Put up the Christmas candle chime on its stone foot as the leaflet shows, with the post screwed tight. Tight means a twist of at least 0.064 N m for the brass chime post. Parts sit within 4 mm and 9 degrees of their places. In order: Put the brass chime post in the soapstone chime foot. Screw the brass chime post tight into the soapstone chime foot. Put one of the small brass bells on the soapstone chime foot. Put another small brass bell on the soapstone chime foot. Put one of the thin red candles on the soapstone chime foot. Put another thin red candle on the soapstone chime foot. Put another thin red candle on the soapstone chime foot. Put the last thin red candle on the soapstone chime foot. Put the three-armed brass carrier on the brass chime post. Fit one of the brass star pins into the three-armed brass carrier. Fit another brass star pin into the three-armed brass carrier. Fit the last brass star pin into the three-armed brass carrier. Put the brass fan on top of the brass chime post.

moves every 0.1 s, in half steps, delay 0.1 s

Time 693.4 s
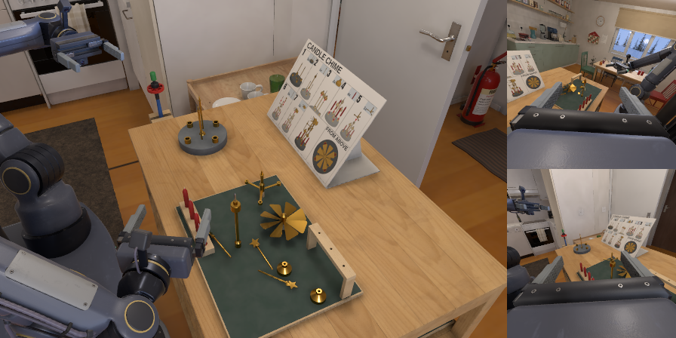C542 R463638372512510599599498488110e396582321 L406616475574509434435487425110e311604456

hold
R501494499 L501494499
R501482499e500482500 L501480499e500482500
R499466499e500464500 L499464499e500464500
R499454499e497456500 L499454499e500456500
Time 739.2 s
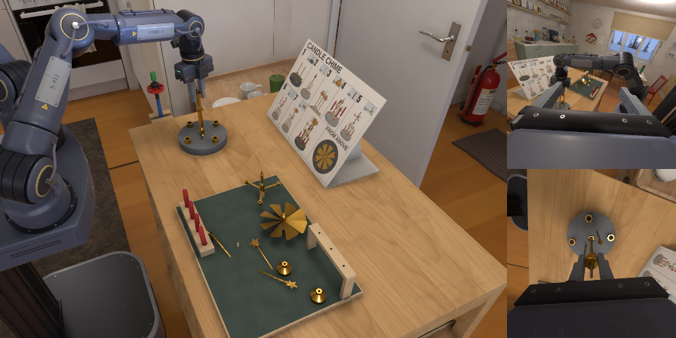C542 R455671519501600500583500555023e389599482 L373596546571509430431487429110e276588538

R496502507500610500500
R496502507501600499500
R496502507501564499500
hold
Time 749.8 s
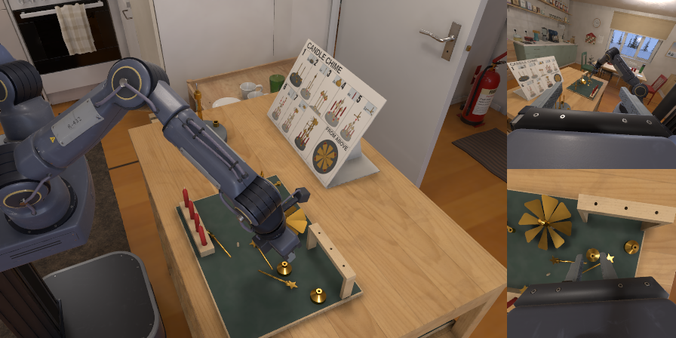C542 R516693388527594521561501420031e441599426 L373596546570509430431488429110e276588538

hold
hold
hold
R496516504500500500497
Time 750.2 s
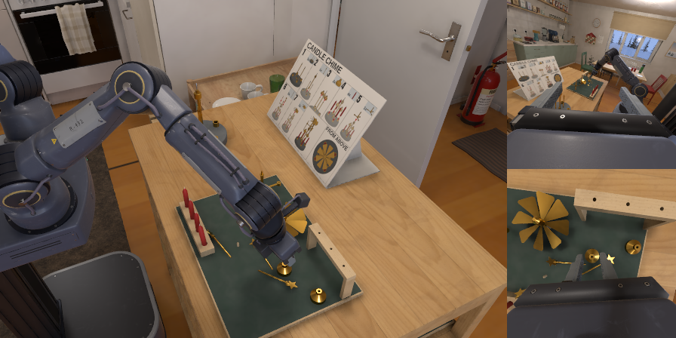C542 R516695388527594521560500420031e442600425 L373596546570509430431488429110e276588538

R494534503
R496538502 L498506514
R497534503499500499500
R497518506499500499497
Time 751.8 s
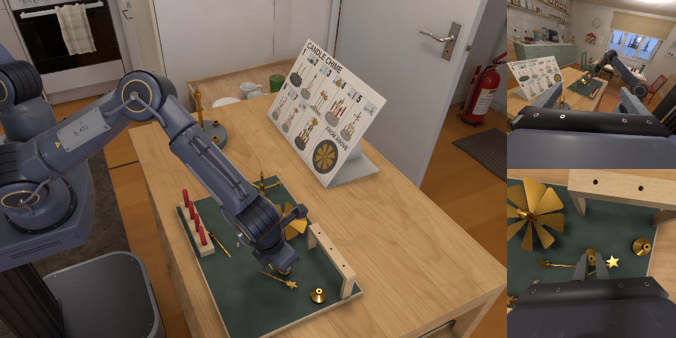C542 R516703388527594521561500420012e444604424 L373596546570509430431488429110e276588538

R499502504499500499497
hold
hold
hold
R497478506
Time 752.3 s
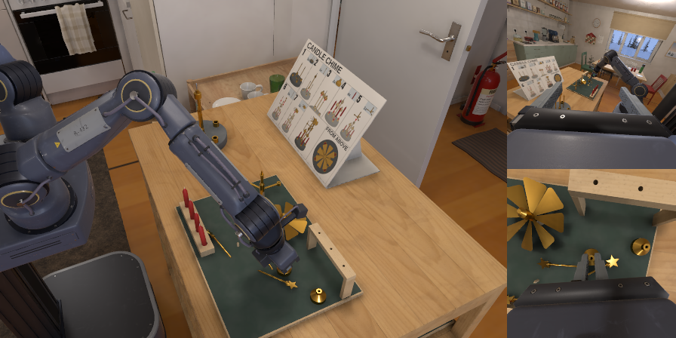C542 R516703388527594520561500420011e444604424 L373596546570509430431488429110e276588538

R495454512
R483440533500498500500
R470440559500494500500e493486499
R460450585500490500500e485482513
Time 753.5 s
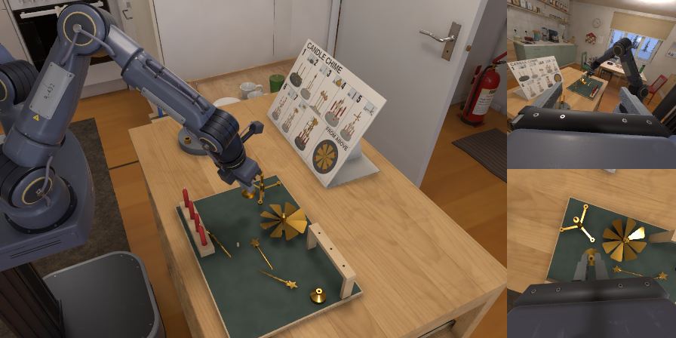C542 R493680433524594525574499433011e414580448 L373596546570509430431488429110e276587538

R448474607500486503500
R446476606500486503500
R447474608500488500500
R447474608500488500500e475494507
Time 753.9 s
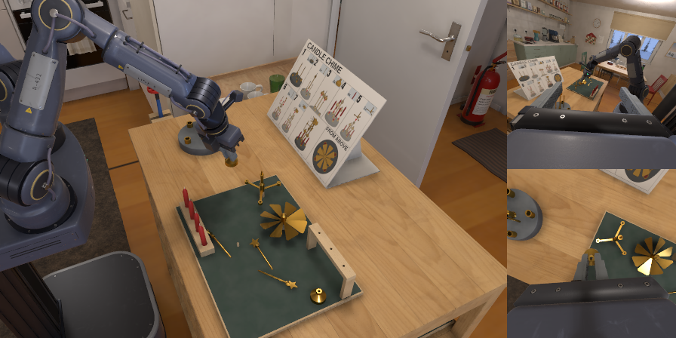C542 R482674456520594527581499441011e400577456 L373596546571509430431487429110e276587538

R447474608501486501500e479496505
R447474608500486503500
R447474608499486501500
R448474604500488500500
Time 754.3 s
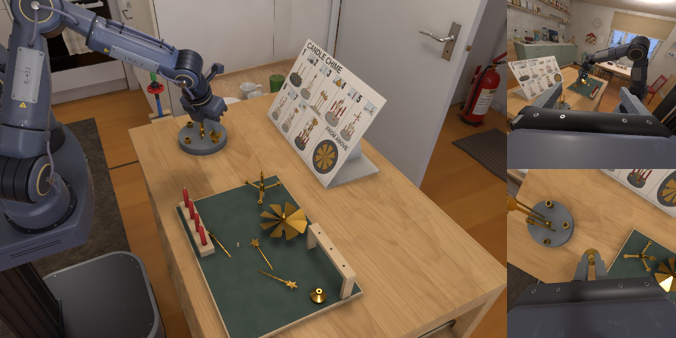C542 R470668480517594529586500450011e386578463 L373596546571509430431487429110e276587538

R448472607500488500500
R453476598500488500500
R458484587501490501500e500496494
R474504555501492501500 L498504511
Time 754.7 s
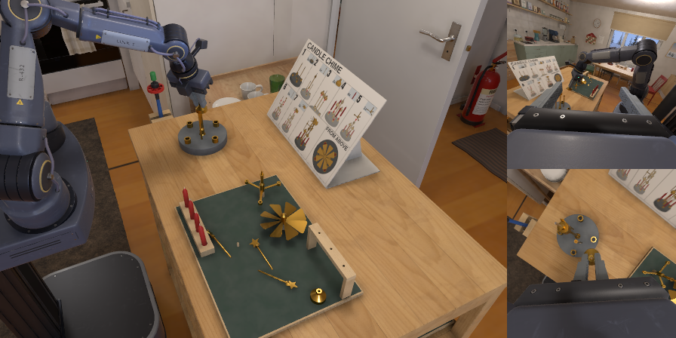C542 R459662502515594530591499458011e377581469 L373596547571509430431487429110e276587538

R488524525
R499522507
R500508503
hold
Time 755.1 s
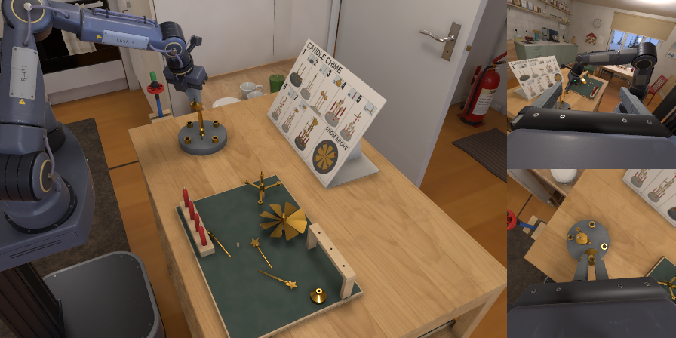C542 R455665509513594531592500461011e376584472 L373596547571509430431487429110e276587538

L498502511
R499500504
R500510508
R501518514
R502522515
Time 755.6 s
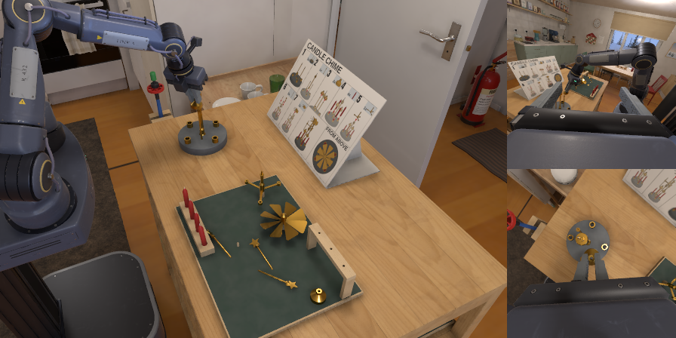C542 R455666510513594531592500461011e376584472 L373596547571509430431487429110e276587538

R501522514
R500522508
R500524506
R500526503
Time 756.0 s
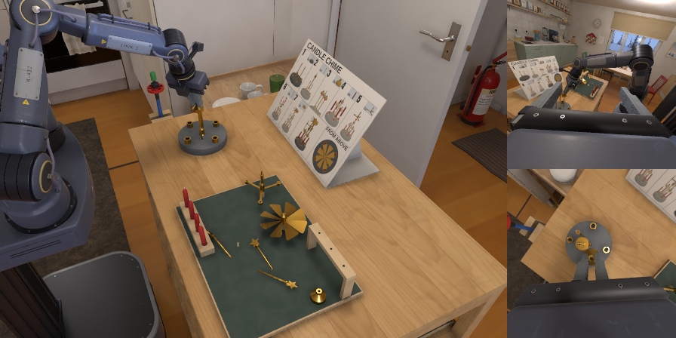C542 R456671512513594531592500461011e377586474 L373596547571509430431487429110e276587538

R499524501
R500514503
hold
hold
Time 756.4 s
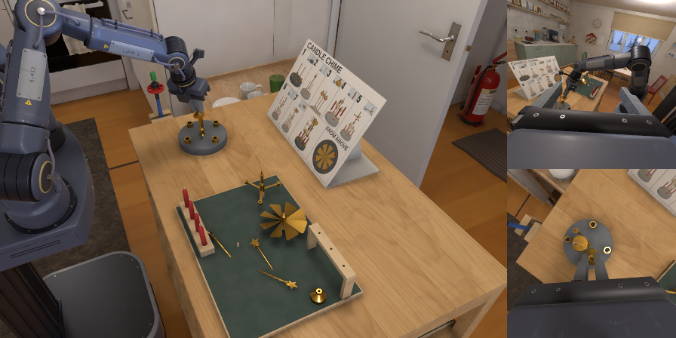C542 R456675512513594531592500461011e378588475 L373596547571509430431487429110e276587538

hold
R499502504500500500511
hold
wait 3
R500500503
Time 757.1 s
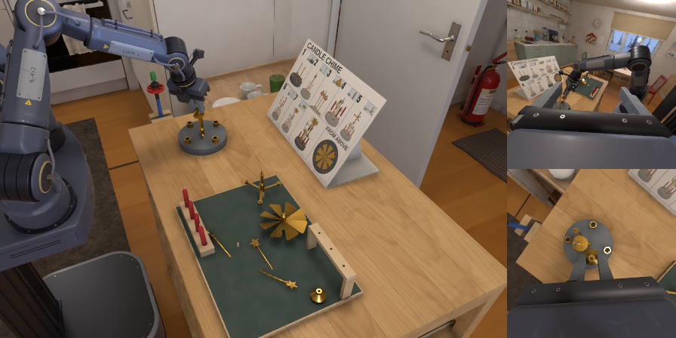C542 R455676512513594531592500461022e378588475 L373596547571509430431487429110e276587538

R499488499
R495468490
R500462476500502500500
R515472454497508500500e526462456
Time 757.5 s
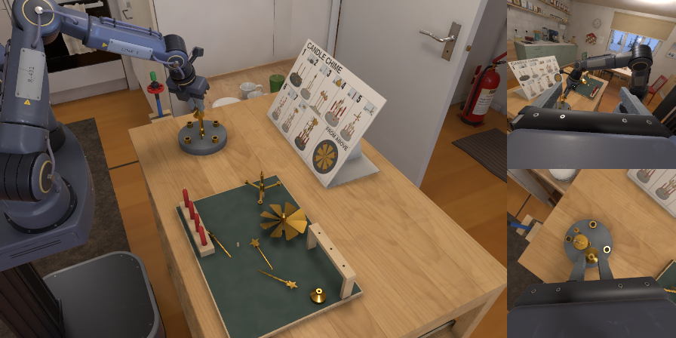C542 R455673511513594532592500461022e377586474 L373596547571509430431487429110e276587538

R534490431496512502500e544468459
R550504410496516504500e566470455
R559514397495518506500e583476454 L499502510
R559516394495520506500e587482455
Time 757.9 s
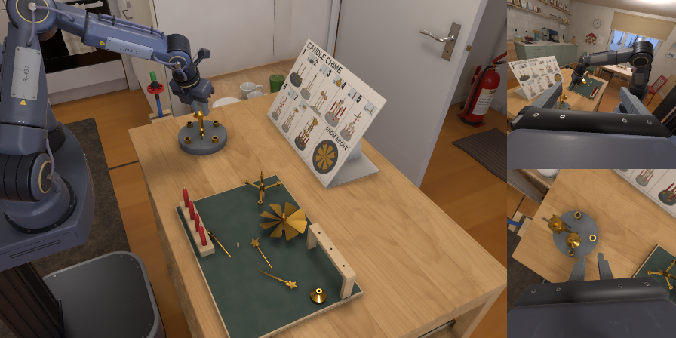C542 R462669496514595529588501453022e381582470 L373596547571509430431487429110e276587538

R560516390496520504500e593488452
R559518391496520504500
R558518396495520506500
R561516393493520505500
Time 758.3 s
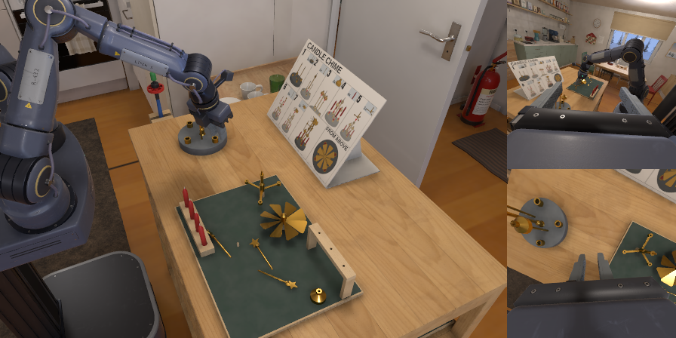C542 R476673472514596524580503441022e393582465 L373596546571509430431487429110e276587538

R561516393494520503500
R559516391496520504500
R558518393495520506510e611532439
R558518393495520506500e612540437
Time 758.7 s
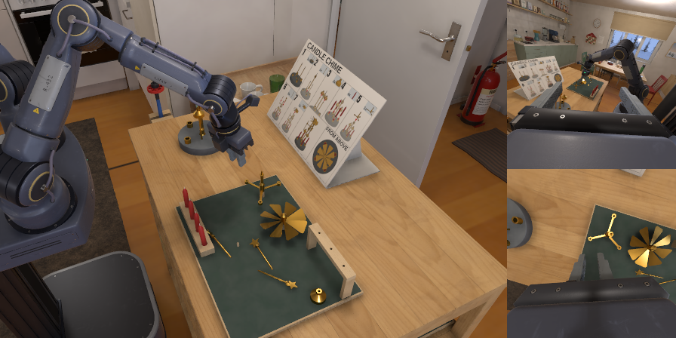C542 R491677444514597518569503428022e413586457 L373596546571509430431487429110e276588538

R556520397496520504500e610546427
R558520393494520503500e611552417
R558520393494520503500e608560412
R556518397496520504500e604568405
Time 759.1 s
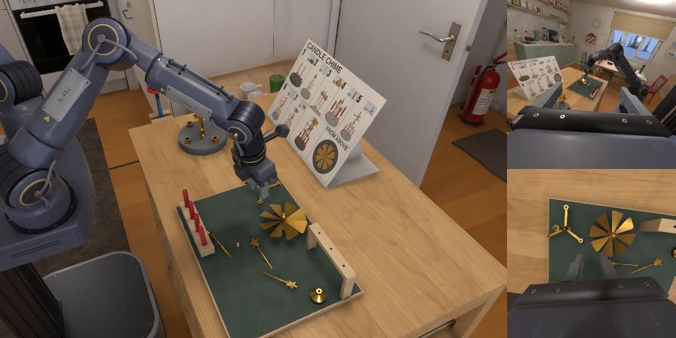C542 R505681420512599512557503418032e429594448 L373596546571509430431487429110e276587538

R555518396496520504500e600578394
R556520394496520504500
R555520396496520504500
R554518397494520503500
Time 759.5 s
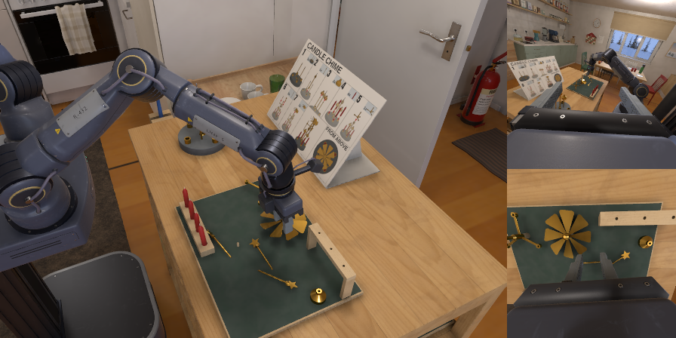C542 R517685399510599508546503411032e440603437 L373596546571509430431487429110e276588538

R542516416494516503500
R526512445496510502500
R513512463499508501500
R503514467499510501500
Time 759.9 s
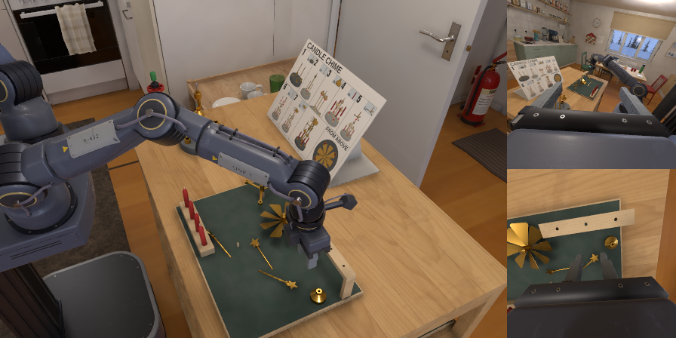C542 R528688380507600504535501406032e450616420 L373596546570509430431488429110e276588538

R497516465500510503500
R490526472499508504500
R479542484
R473544494500506503500
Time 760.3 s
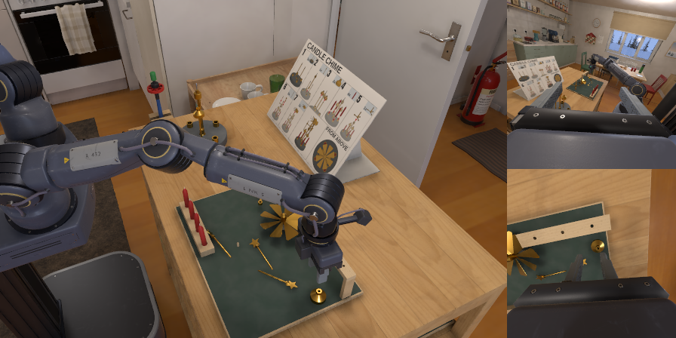C542 R532690372506600502530501405032e453624409 L373596546570509430431488429110e276588538

R470526500
hold
L496506516
hold
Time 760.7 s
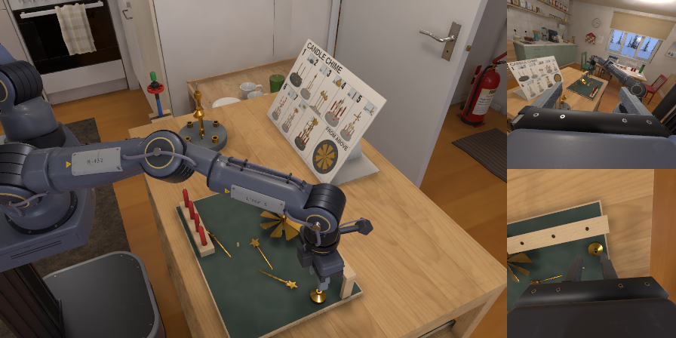C542 R533694372506600502530501404032e453627407 L373596546570509430431488429110e276588538

R467524494501504501497
R467544486500506500500
R465556482
R465556487
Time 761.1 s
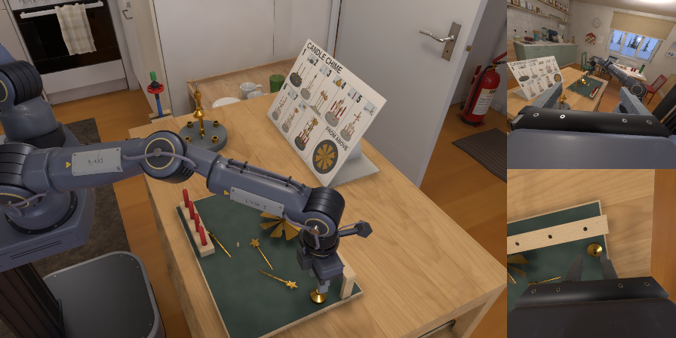C542 R533697371507600502529500404032e454628407 L373596546570509430431488429110e276588538

R466546493500506503497
R464528497
hold
hold
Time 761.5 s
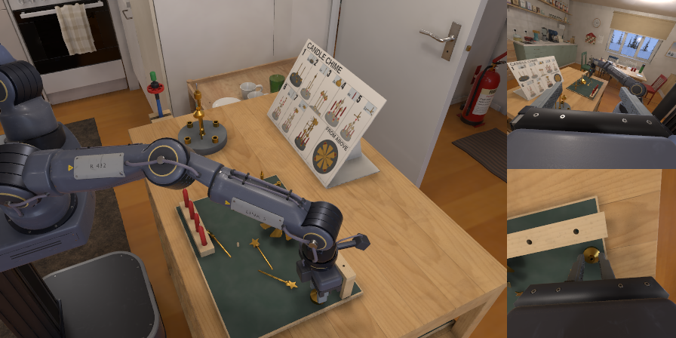C542 R533704369507600502529500404026e454631407 L373596546570509430431488429110e276588538

R462514495502506504497
hold
R462516495500506506497
hold
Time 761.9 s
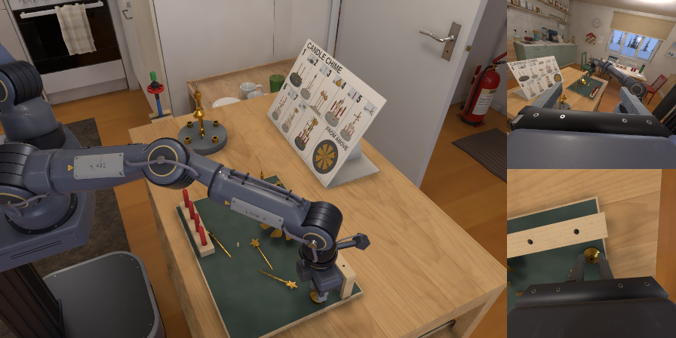C542 R533703369508600502530500404023e454631406 L373596546570509430431488429110e276588538

R460516496500506503497
R462512497500506503500
R462514497502506504497
hold
